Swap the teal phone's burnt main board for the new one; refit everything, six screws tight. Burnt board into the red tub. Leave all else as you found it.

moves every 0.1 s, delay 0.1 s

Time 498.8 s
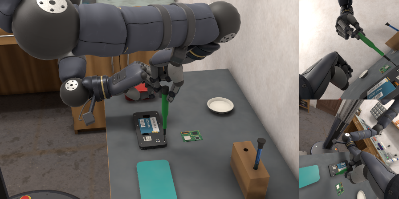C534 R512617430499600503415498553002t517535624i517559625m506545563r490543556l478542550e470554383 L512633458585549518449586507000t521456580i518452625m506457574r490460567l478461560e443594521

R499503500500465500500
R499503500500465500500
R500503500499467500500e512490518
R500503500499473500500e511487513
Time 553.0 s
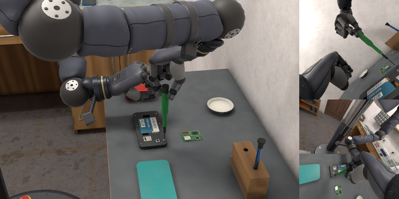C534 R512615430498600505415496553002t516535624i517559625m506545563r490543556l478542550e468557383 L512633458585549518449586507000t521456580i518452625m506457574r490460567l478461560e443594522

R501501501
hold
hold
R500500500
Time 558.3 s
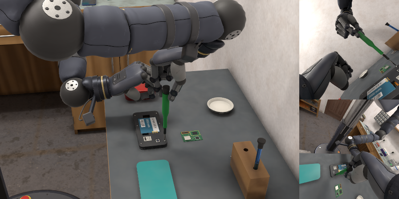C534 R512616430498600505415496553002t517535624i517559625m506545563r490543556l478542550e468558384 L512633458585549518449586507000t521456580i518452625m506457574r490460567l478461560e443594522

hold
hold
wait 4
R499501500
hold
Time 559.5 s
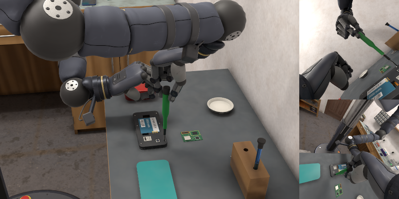C534 R512617430498600505415496553002t517535624i517559625m506545563r490543556l478542550e468558384 L512633458585549518449586507000t521456580i518452625m506457574r490460567l478461560e443594522

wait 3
R500499500
R500498500
hold
hold
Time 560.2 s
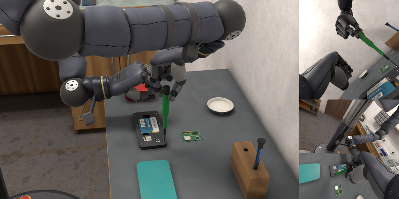C534 R512616430498600505415496553002t517535624i517559625m506545563r490543556l478542550e468558384 L512633458585549518449586507000t521456580i518452625m506457574r490460567l478461560e443594522

hold
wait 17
Rt502527488
hold
hold
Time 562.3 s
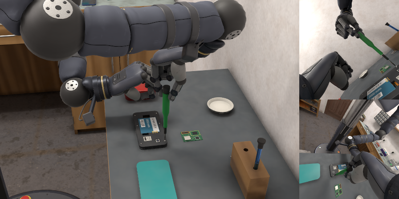C534 R512616430498600505415496553002t516535624i517559625m506545563r490543556l478542550e468558384 L512633458585549518449586507000t521456580i518452625m506457574r490460567l478461560e443594522

hold
hold
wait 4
R500498500
R500497500t503525489i503476489
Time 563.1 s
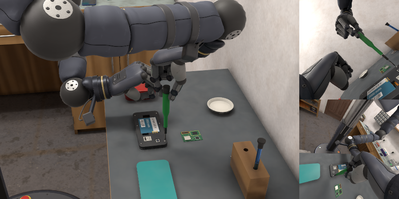C534 R512616430498600505415496553002t516535624i517559625m506545563r490543556l478542550e468558384 L512633458585549518449586507000t521456580i518452625m506457574r490460567l478461560e443594522

Rt503524490i503477490
hold
Rt503523491
Rt505523491
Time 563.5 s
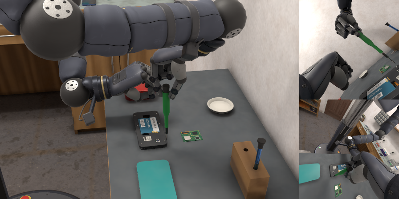C534 R512615430498600505415496553002t514535624i520559625m506545563r490543556l478542550e468557384 L512633458585549518449586507000t521456580i518452625m506457574r490460567l478461560e443594522

Ri500478490
hold
hold
Rt504523491i504479492
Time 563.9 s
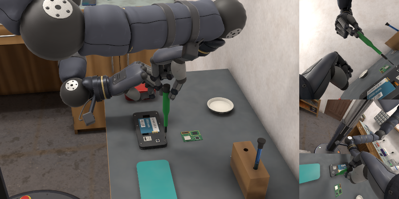C534 R512615430498600505415496553002t517535624i516559625m506545563r490543556l478542550e468557384 L512633458585549518449586507000t521456580i518452625m506457574r490460567l478461560e443594522

hold
hold
hold
Rt502521492i502477490
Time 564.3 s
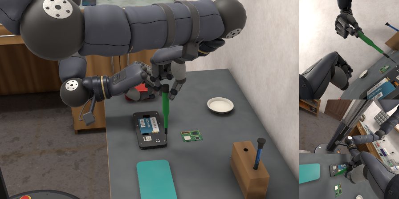C534 R512615430498600505415496553002t518535624i518560626m506545563r490543556l478542550e468557384 L512633458585549518449586507000t521456580i518452625m506457574r490460567l478461560e443594522

hold
hold
hold
Rt505522491i497477489
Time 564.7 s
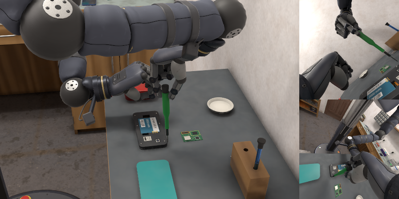C534 R512615430498600505415496553001t515536624i523559626m506545563r490543556l478542550e468557384 L512633458585549518449586507000t521456580i518452625m506457574r490460567l478461560e443594522

hold
hold
Rt507522491i501478490
hold
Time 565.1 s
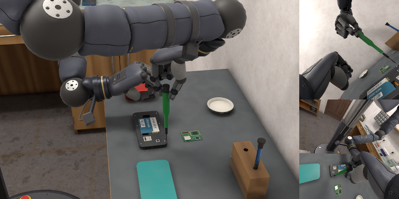C534 R512615430498600505415496553002t518535624i517559625m506545563r490543556l478542550e468557384 L512633458585549518449586507000t521456580i518452625m506457574r490460567l478461560e443594522

hold
Rt501522491i504480491
hold
Rt498522491i503479491
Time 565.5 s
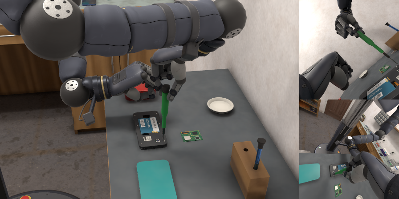C534 R512615430498600505415496553002t522535624i517559625m506545563r490543556l478542550e468557384 L512633458585549518449586507000t521456580i518452625m506457574r490460567l478461560e443594522

hold
hold
hold
Rt498521492
